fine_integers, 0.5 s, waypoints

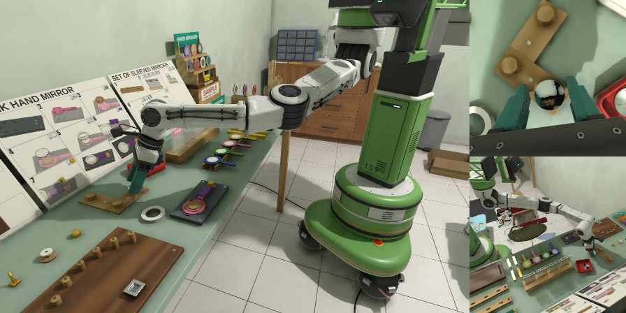R 1047 -178 33, 46 -10 -88, -22 -97 0, 54. Camera 1194 529 456, -52 -72 -46, -81 59 -1
104729,-17785,3340,29776,-3392,7431,5387

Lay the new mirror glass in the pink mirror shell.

104784,-17804,3620,29782,-3360,7439,3987
